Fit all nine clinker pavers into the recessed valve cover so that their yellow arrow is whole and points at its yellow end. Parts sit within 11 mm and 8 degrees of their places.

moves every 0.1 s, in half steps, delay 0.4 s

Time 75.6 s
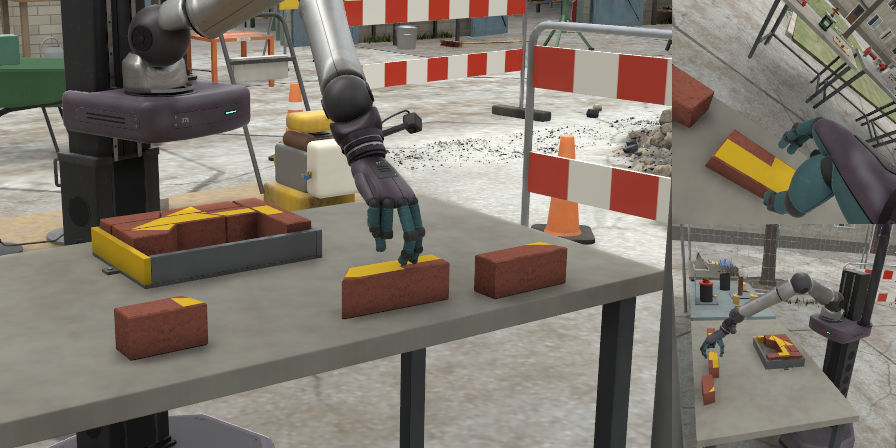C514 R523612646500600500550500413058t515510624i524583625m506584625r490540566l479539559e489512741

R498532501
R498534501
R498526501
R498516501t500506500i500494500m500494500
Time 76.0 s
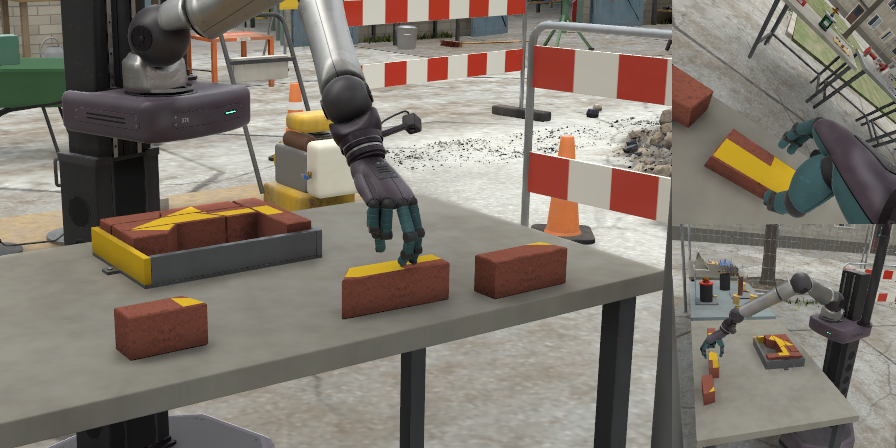C514 R523613646500600500550500413058t515510624i524583625m506584625r490540566l479539559e489512740

Rt500512500i500488500m500488500
R499504503t500512500i500488500m500488500
Rt501500500i500496500m500495500
Rt501512498i499496499m500497498r500501498l500500499
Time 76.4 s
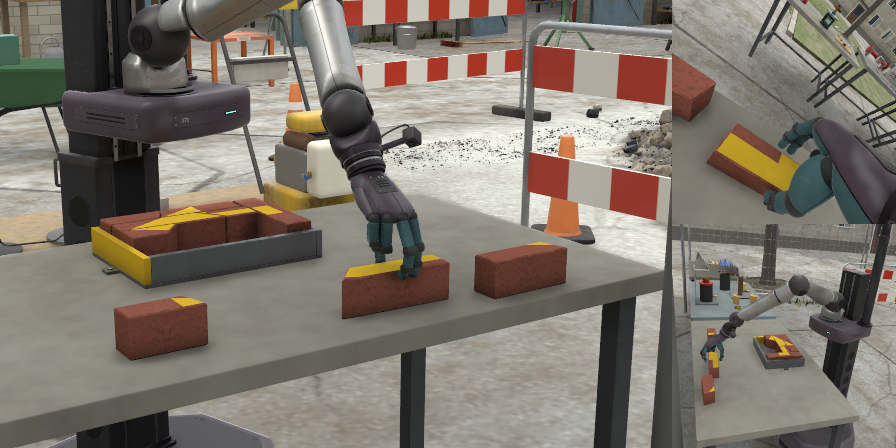C514 R523618646500600500550500413058t515511625i524583625m506583625r490540566l479539559e489515739

Rt502526494i498490497m500491496r500500497l500500497
Rt503535490i498485496m500486495l501500497
R498500501t503533490r500500497
Rt503534490i499482496m500483495r500500497l501501498
Rr500500497l500500498
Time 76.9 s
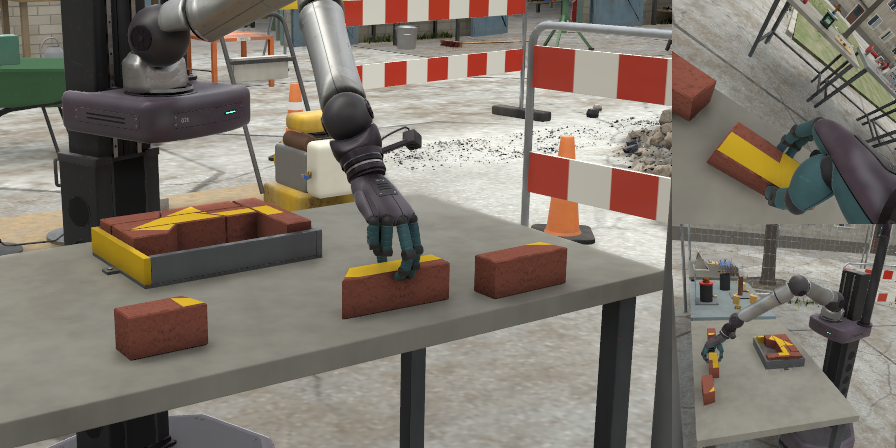C514 R523619646500600500550500413044t515517625i524575626m506575625r490540565l479539559e489516738

Rr500500497l500500498
Ri498482496r500500497l500500498
hold
R496494501r499501498l500501498
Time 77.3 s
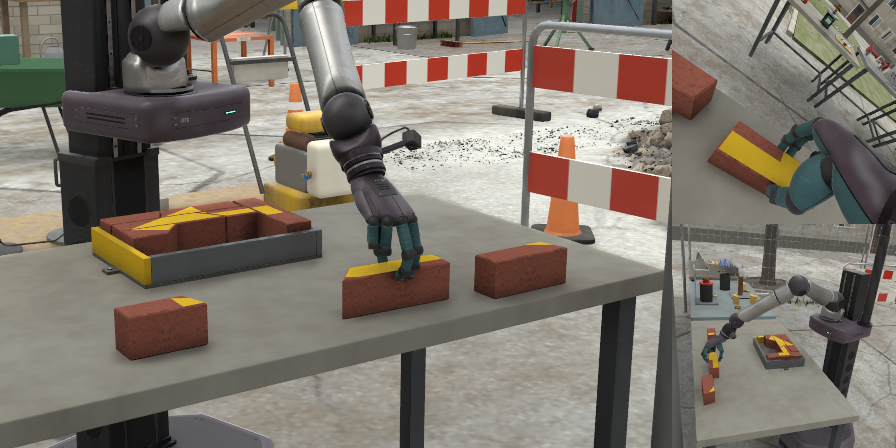C514 R523619646500600500550500413042t515518624i524575625m506575625r491540562l479540555e489516738

R496484501
R493462505
R490432506r500501499l500501499e493460520
R475402518502502499500e485434534
R452380536503500501500
